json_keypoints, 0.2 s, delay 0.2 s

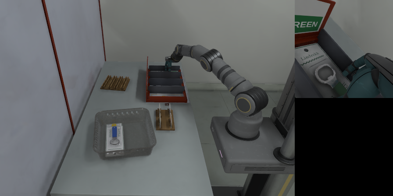R 368 -583 35, 16 6 -99, 25 -97 -2, 34, tips 12 7 105, 12 70 106, 5 37 53. Base. Camera 485 791 731, 1 -83 -55, -100 -1 0
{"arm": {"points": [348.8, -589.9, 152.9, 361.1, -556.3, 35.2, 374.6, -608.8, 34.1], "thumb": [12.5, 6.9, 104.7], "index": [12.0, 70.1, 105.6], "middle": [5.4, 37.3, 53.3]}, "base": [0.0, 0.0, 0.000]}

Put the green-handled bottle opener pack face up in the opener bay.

{"arm": {"points": [348.4, -590.4, 138.3, 362.5, -563.6, 20.5, 372.6, -602.3, 19.7], "thumb": [12.5, 9.9, 104.7], "index": [12.0, 67.1, 105.6], "middle": [5.4, 36.9, 53.6]}, "base": [0.0, 0.1, 0.000]}
